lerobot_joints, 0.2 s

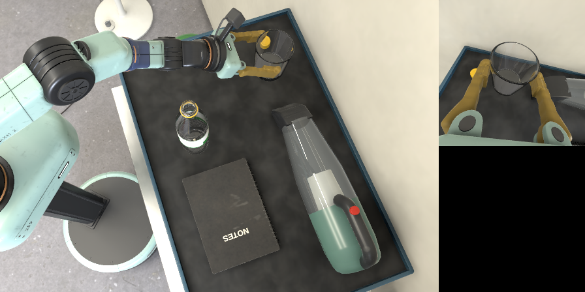R joints -64 75 61 48 -25 -36, 369 482 1079, 64 61 -46, 69 -72 0, 73. Torso joints 919. Camera 449 81 1750, -11 25 -96, 90 43 1
{"j1.pos": -64.4, "j2.pos": 75.1, "j3.pos": 60.8, "j4.pos": 48.2, "j5.pos": -24.8, "j6.pos": -35.7, "grip.pos": 73, "t1.pos": 918.7}

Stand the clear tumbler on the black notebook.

{"j1.pos": -64.4, "j2.pos": 75.0, "j3.pos": 61.1, "j4.pos": 47.9, "j5.pos": -25.1, "j6.pos": -35.4, "grip.pos": 63, "t1.pos": 918.8}
